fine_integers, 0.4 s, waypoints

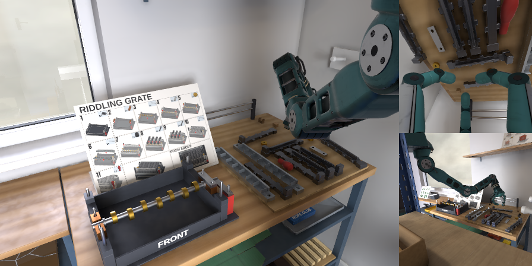R 621 -178 122, 26 -7 -96, 43 90 5, 41, tips 0 -29 137, 25 14 136, -25 14 137. Base. Camera -205 324 562, 87 -15 -46, -18 -98 -1
62058,-17823,12209,6364,27958,-195,4130,0,-2911,13670,2510,1449,13645,-2490,1438,13671,0,0,0

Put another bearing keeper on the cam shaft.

59014,-22368,10961,-417,30547,-533,4141,0,-2875,13688,2501,1444,13652,-2512,1450,13683,-4,0,2
